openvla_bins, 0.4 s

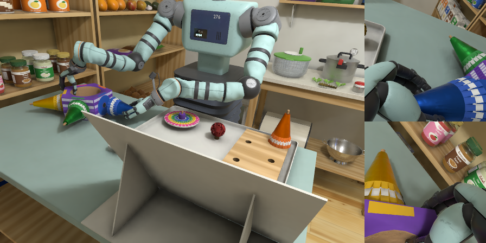R -482 -129 1051, -6 89 46, -92 -23 31, 36, tips 12 14 104, 18 62 106, 3 64 105. L -215 -49 980, -80 12 59, 36 -69 63, 36, tips 12 -15 105, 17 -65 105, 3 -63 105. Base. Camera 470, 6 -89 -45

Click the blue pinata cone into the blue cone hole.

128 128 128 128 128 128 66 128 128 128 128 128 128 128 128 128 120 128 132 128 128 128 68 128 128 128 128 128 128 128 128 128 128 128 128
